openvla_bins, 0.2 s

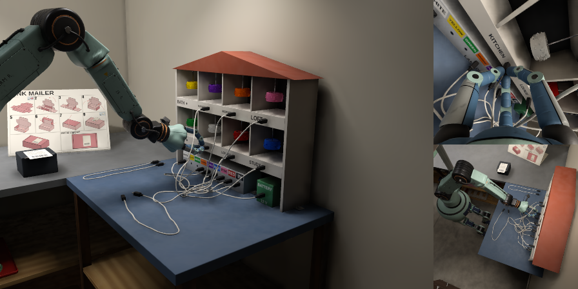R -60 6 1316, 72 26 64, 69 -30 -65, 6, tips 0 -11 147, 9 5 147, -10 6 146. Base. Camera 454, 1 -97 -24

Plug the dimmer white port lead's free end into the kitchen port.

132 127 132 128 128 128 2 128 128 128 125 128 128 129 128 128 128 128 128
